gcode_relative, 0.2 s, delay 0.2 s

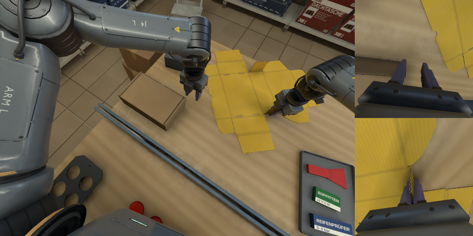R 605 -306 879, 0 0 -100, -89 -45 0, 6. L 530 62 943, -3 -10 -99, -24 -97 10, 40. Base. Camera 213 19 1465, 34 12 -93, 34 -94 0

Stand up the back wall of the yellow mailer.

T1 G91 G1 X12.0 Y-6.6 Z0.0 A0.0 B0.0 C7.9 S0.0
